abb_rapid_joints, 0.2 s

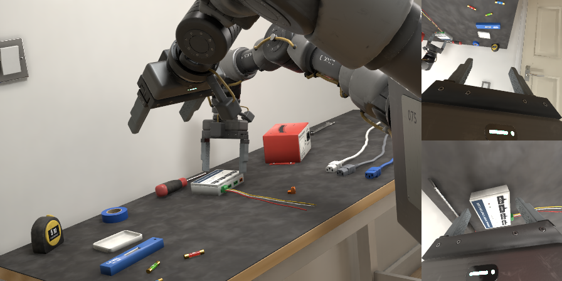R joints -45 116 -13 44 -38 68 32, 371 -806 844, 16 21 -96, -80 60 0, 100. L joints 132 8 -97 104 -41 3 142, 495 -137 1111, 39 -66 -64, 86 51 1, 80. Torso joints 574. Camera 471 913 1300, -4 -98 -22, -99 7 -12
T_ROB_R: MoveAbsJ [-45.4,115.8,-12.8,44.3,-37.8,68.1,32.0], vmax, fine, tool0;
T_ROB_R: g_MoveTo 100.1;
T_ROB_L: MoveAbsJ [132.0,8.2,-97.3,103.9,-40.9,2.9,142.4], vmax, fine, tool0;
T_ROB_L: g_MoveTo 80.4;
Set_torso [573.9];

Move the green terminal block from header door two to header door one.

T_ROB_R: MoveAbsJ [-44.9,117.5,-18.0,38.4,-36.9,76.3,31.0], vmax, fine, tool0;
T_ROB_R: g_MoveTo 107.1;
T_ROB_L: MoveAbsJ [132.0,8.2,-97.4,103.9,-40.9,3.0,142.4], vmax, fine, tool0;
